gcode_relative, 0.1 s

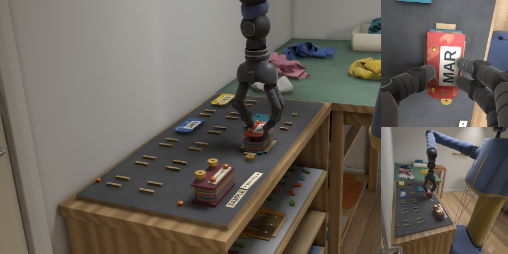R 569 -96 85, -1 0 -100, -98 -21 1, 30, tips 0 -25 177, 15 28 178, -15 28 178. Base. Camera -189 1099 617, 60 -72 -36, -78 -62 -6

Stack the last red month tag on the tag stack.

G91 G1 X-0.9 Y-0.5 Z-1.8 A0.0 B0.0 C0.0 S15.4
